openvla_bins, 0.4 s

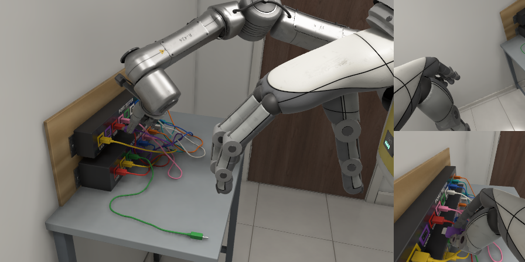R -171 -11 935, -56 62 54, 34 -43 84, 5, tips 16 36 134, 19 64 136, 7 49 67, -11 47 60. L 90 41 342, -3 89 46, 100 7 -6, 104, tips 9 10 133, 25 -112 135, 6 -113 135, -11 -113 131. Base. Camera 585, 4 -89 -46

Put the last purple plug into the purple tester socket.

108 135 133 128 116 121 0 128 128 128 128 128 128 128 128 128 128 128 128 128 128 128 128 128 128 255 128 128 128 128 128 128 128 128 128 128 128 128 128 128 128
